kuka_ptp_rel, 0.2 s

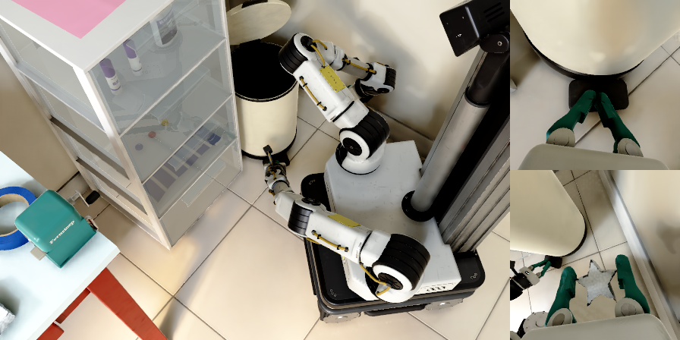R joints 48 65 -69 140 -67 -88 -139, 18 -488 242, 43 -43 -79, -78 -63 -8, 58. L joints -40 106 44 48 -137 -6 -117, 272 -381 29, -5 -75 -66, -100 7 0, 0. Torso joints 12. Camera 398 540 1559, -3 -51 -86, -99 12 -4

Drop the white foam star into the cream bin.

R: PTP_REL {A1 -8.50, A2 -4.55, A3 -9.59, A4 0.06, A5 -7.42, A6 0.30, A7 6.50}
R: GRIP(56.5)
